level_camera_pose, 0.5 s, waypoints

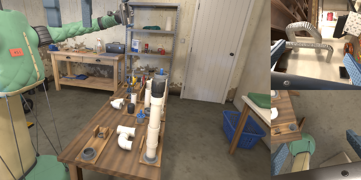R -127 -4 350, 0 100 0, -18 0 -98, 110. L -32 -66 901, 30 -6 -95, 20 98 0, 110. Base. Camera 655, 2 38 93, 100 -5 0
R468499338500600500482500402110 L492483475530494405520598500110 B500500500

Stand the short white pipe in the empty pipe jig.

L515503498575507434452575454110
